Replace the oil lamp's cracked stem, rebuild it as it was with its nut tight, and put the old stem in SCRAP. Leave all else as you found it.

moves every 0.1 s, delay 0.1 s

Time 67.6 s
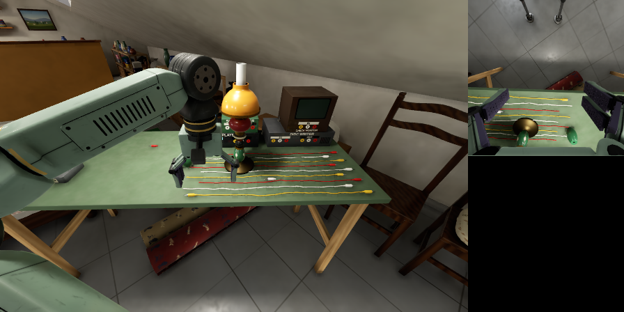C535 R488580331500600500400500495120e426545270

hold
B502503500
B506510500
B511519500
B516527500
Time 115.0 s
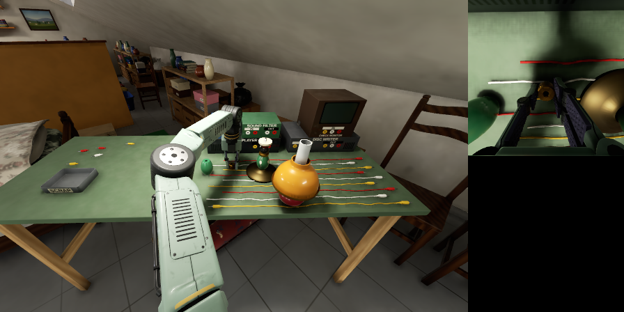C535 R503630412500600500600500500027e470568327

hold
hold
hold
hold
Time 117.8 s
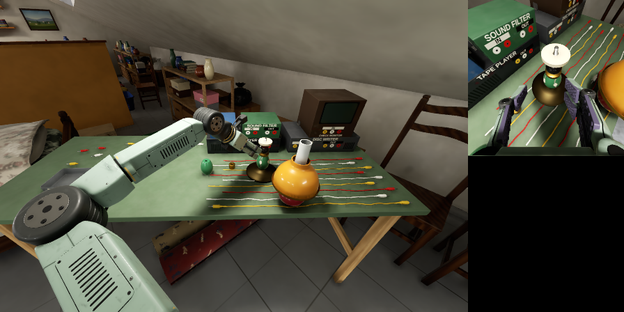C535 R521597394557566548563501423068e430571297

R513502503505504493500
R516510509
R519515513
R519517515500500499500
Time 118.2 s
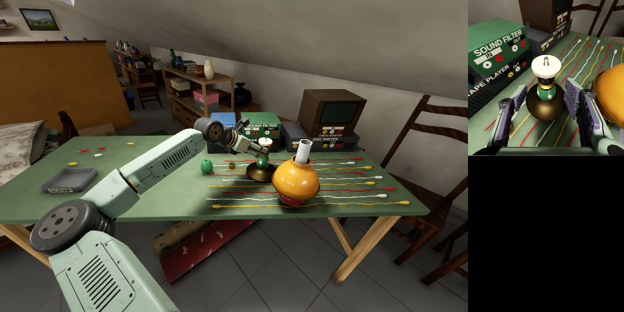C535 R528599396566558549559501419068e430581298

R518517514
R516514512
R512511509
R507506505
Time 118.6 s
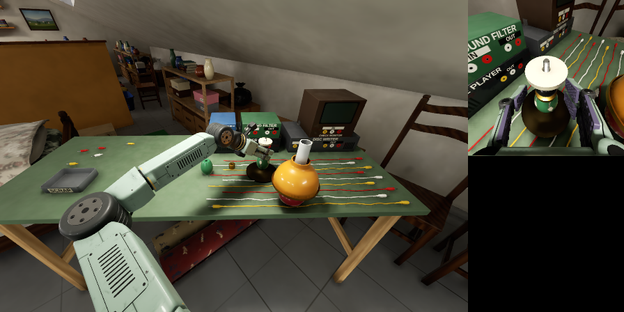C535 R535605402566557549559500419068e435584304

hold
hold
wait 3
R499501500
hold
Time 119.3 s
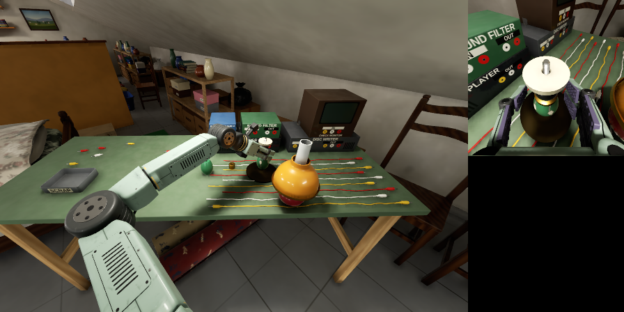C535 R536606402566557549559500419068e436584306

hold
hold
R500500500500500500466
hold
hold
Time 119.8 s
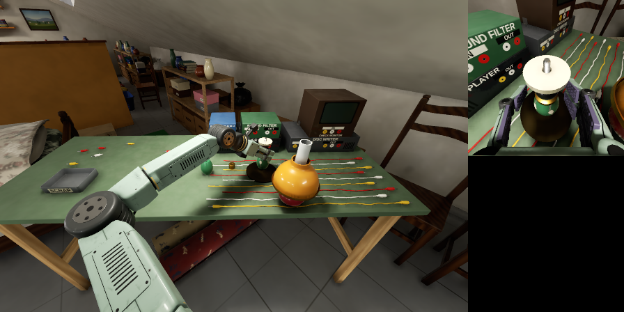C535 R536606402566557549559500419066e436584306

hold
hold
hold
hold
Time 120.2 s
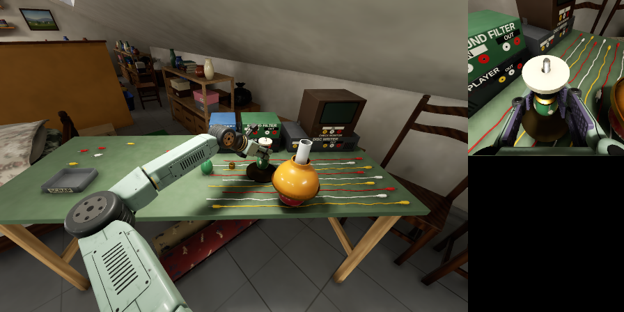C535 R536606402566557549559500419040e436584306

hold
R500500501500500500493
hold
R500497501500500500504
R501490501
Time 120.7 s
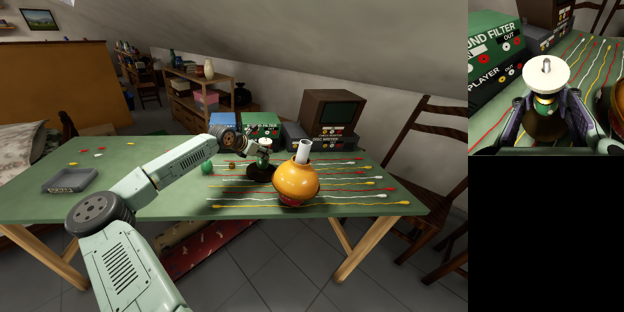C535 R536606402566557549559500419039e436584306

R501479501
R500468501500499500504
R500460501
R500456500
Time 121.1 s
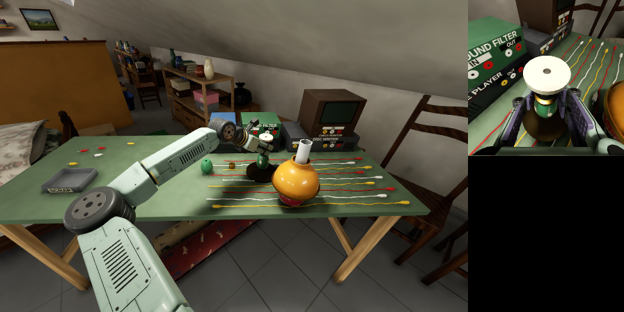C535 R536599402566558548559500419038e437580306

R499456500
R497459501
R491468500501498500500
R482482499501496500500
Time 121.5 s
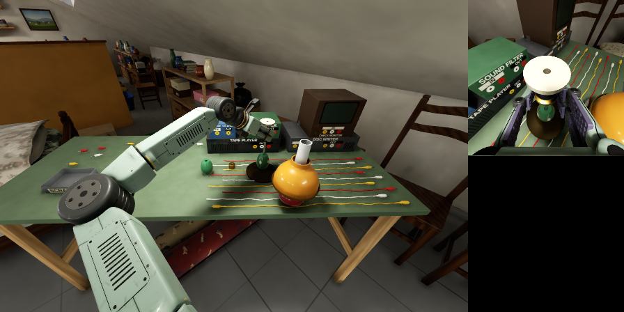C535 R535582403566558548560499420038e439572307

R470495499500494500500
R460505499500493499500
R454511498500492499500
R450513498500491500500
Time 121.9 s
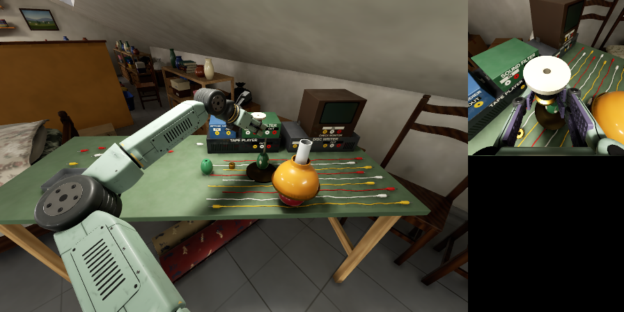C535 R524579402562558554566500425038e434570301

R450513498500490500500
R449513499500490500500
R450514499500490500500
R450514498500490500500
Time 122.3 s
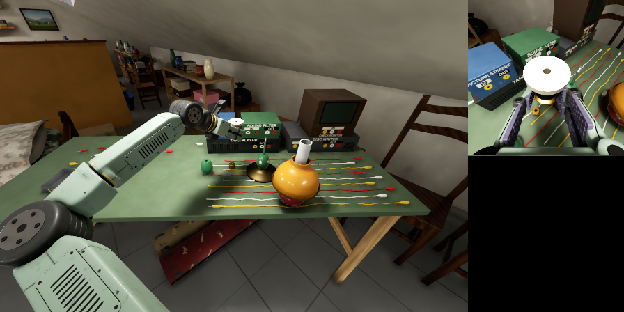C535 R503585402554557562576500434038e425574289

R451516498500491500500
R454519498500491500500
R460524499500492501500
R469529498500494501500
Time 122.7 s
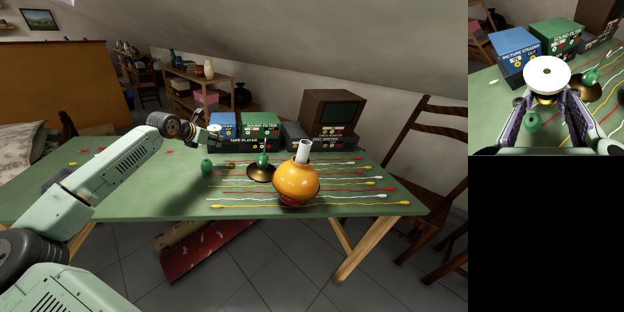C535 R483592401545557568584499445038e420578279

R480527499500496500500
R489523499
R497513500
hold
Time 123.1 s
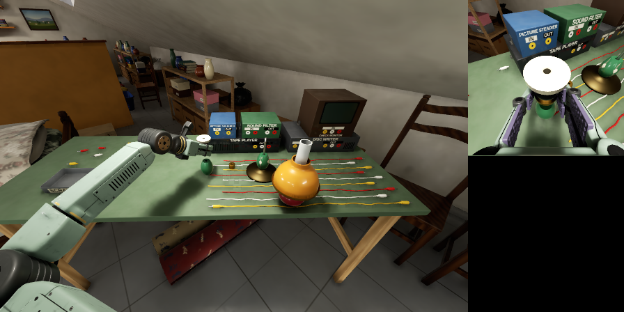C536 R473603401540557571587500451038e417583274

hold
R500499499
hold
R500502500
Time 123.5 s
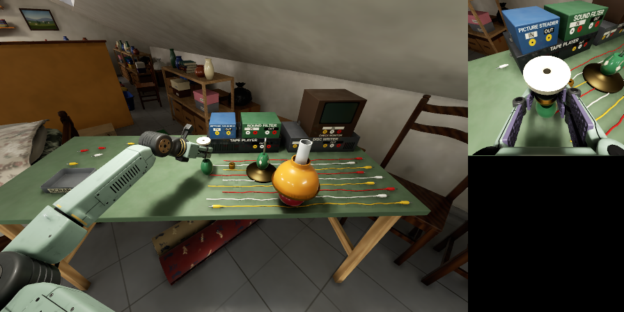C535 R473605401540558571587500451038e417584274

R501507501
R502513501
R501517500
R500517499
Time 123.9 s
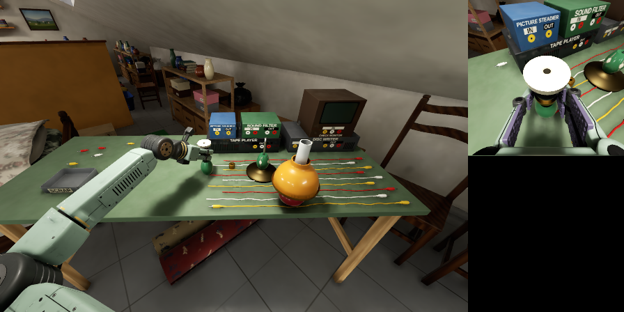C535 R474609401540558571587500451038e417586274

R499513499
R500507500
hold
hold
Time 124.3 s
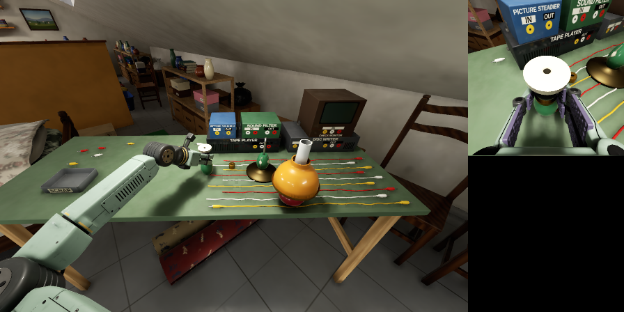C535 R474613401540558571587500451038e417589274

R500501500500500500540
R500501500500500500540
R500501500500500500540
R500500500500500500536
hold
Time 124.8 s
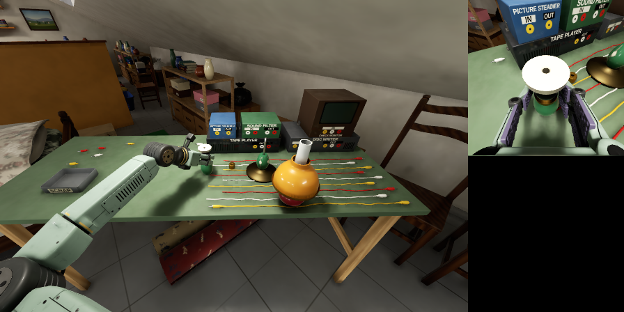C535 R474614401540558571587500451052e417589274

hold
hold
hold
R499499499
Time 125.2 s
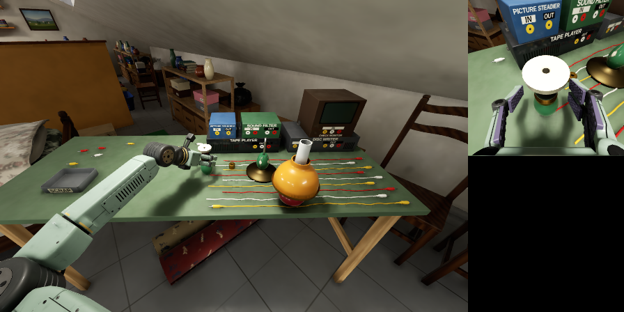C535 R474614401540557571587500451080e417589274

R497495494
R493490487
R488484479
R485479474
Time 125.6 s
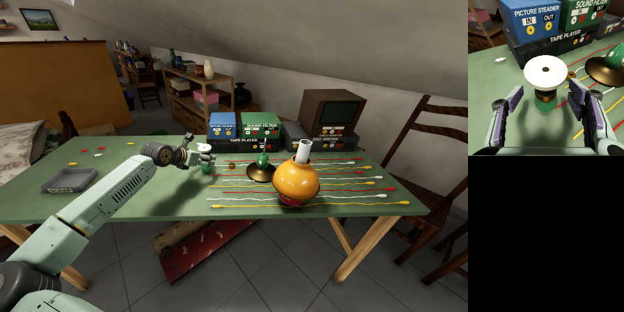C535 R472612399540557571587500451080e416588271

R488481476
R495487481500501500500
R507497486500502500500
R519503488500504500500
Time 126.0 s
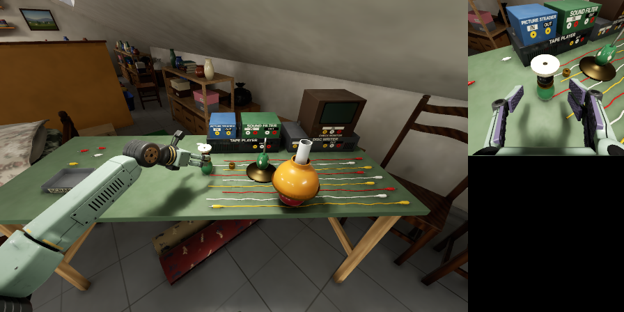C535 R468604389540557571587500451080e414586262

R534508487500507500500
R546511486500509500500
R554511488500510500500
R558510492500512500500
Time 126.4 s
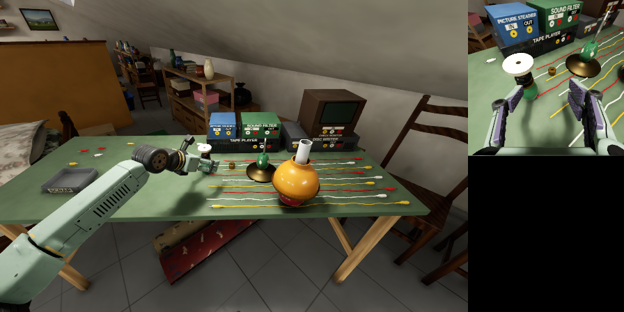C535 R480607384546557568582500443080e414587262

R560507500500513500500
R558504508499513500500
R554500516499512500500
R549497521500512499500
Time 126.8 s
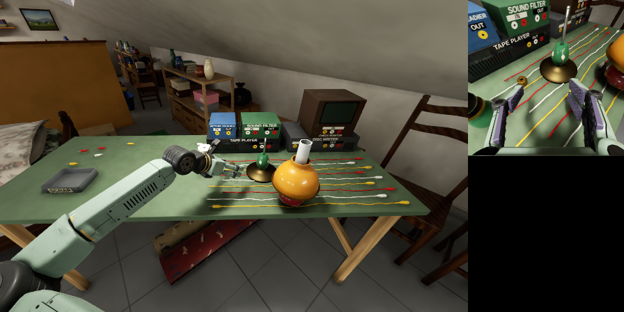C535 R505610383557558558571500430080e418588275

R538496522501509499500
R527497519500506500500
R519500515500504500500
R516505513
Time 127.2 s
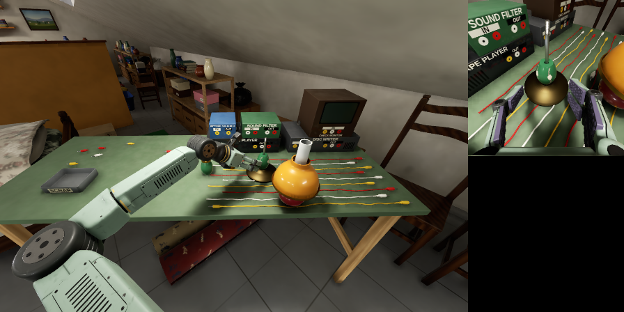C535 R522609391565558550561500421080e426588292

R517512514
R518515515
R519517514
R519516514
